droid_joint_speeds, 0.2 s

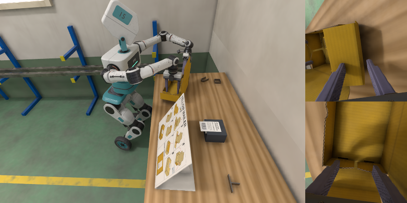R joints 111 23 -102 86 -70 88 -27, 487 -94 80, 0 0 -100, 100 -4 0, 77. L joints 106 51 -107 83 -42 69 -160, 517 174 81, -1 -64 -77, 2 77 -64, 50. Torso joints 237. Base. Camera 722 -1038 820, -30 70 -65, 94 34 -7

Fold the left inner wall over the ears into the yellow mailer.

[0.00, 0.00, 0.00, 0.00, 0.00, 0.00, 0.00, 0.40, -0.03, -0.16, 0.00, 0.13, -0.06, -0.21, 0.21, 0.61, 0.002, 0.000, 0.000, 0.00]
